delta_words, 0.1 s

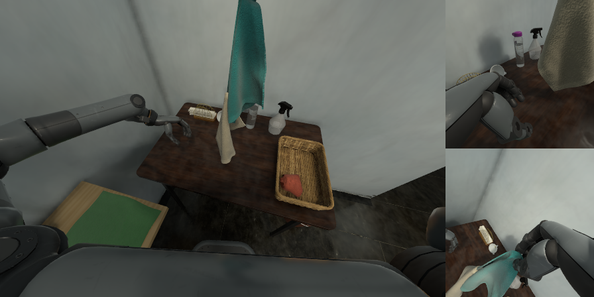R 54 38 397, 1 100 0, -16 0 99, 0, tips 17 42 122, 24 57 124, 6 58 124, -13 53 121. L -178 497 437, 39 86 -33, -65 0 -76, 41, tips 17 -18 123, 26 -76 124, 6 -76 124, -15 -76 121. Base. Head 3 53. Camera 1357, 0 80 60, 100 0 0

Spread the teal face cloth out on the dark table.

R right 0 tipaway 0t502507498i500494498m500499499r500500500 L open 1t500500500i500500500m500500500r500500500 B500500500
